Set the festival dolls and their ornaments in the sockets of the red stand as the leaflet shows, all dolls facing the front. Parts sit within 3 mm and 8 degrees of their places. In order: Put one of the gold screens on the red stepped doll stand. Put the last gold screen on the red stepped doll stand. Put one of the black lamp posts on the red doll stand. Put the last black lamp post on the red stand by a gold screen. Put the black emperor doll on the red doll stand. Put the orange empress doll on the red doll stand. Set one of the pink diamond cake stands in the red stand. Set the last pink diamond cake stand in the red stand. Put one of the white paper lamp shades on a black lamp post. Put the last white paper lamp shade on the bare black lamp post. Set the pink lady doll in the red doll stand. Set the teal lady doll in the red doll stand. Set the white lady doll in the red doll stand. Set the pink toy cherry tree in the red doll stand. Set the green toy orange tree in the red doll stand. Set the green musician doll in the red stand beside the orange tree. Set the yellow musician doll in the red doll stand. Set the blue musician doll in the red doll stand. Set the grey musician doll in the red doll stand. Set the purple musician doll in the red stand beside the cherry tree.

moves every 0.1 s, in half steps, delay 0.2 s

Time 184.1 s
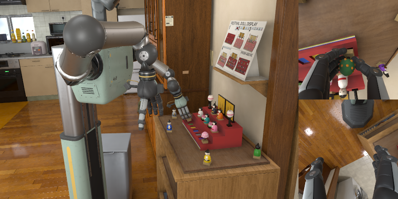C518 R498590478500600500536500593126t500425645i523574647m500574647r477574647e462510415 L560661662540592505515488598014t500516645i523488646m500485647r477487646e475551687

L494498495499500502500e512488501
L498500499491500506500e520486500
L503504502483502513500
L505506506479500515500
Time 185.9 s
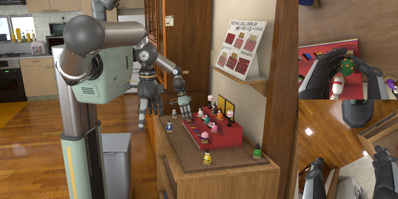C518 R498590478500600500536500593126t500425645i523574647m500574647r477574647e462510415 L561663664523596485515512598015t500517644i523487646m500484647r477486646e486547686

Lt500508500i500492500m500492500r500493500
Lt500513500i500488501m500490500r500490501
L498494499t500512500i500487501m500490500r500488501
L493480500t500507500
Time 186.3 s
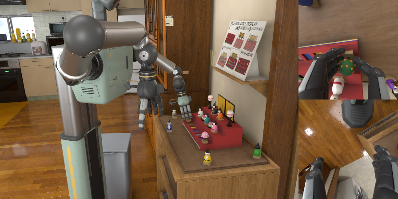C518 R498590478500600500536500593126t500425645i523574647m500574647r477574647e462510415 L561663664524596485515512598025t500522645i523482646m500479647r477481646e485547686

L486460499
L478436496501500498500
L478420486503502500500t500499500i500502500m500502500r500502500e449494502
L498426459503506500500i500501500m500501500r500501500
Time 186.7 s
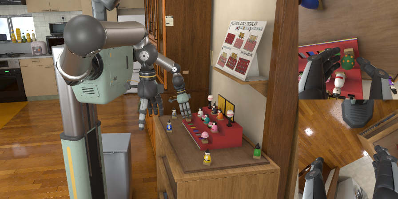C518 R499590478500600500536500593126t500425645i523574647m500574647r477574647e462510415 L559657664524596485515512598042t500531645i523471647m500471647r477472647e482547687

L524442429503508500500t500495499i500503499m500503499r500503499
L534462401503510500500t500498500i500502500m500502500r500501500
R501500498 L538474387503512500500r500502500
L543478383504514501500t500496500i500503500m500503500r500503500
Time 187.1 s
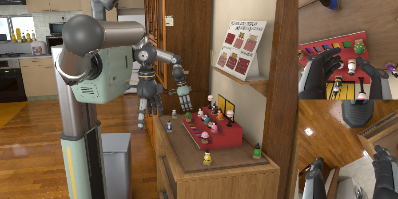C518 R498590478500600500536500593126t500425645i523574647m500574647r477574647e462510415 L561642653524596486520509598038t500529644i523473646m500473646r477473646e478545687

L549478385504516501500t500500501i500501500m500501500r500501500
L547478381504516501500i500499500m500499500r500499500
L544480381506516499500
L545482380507516497500m500499500
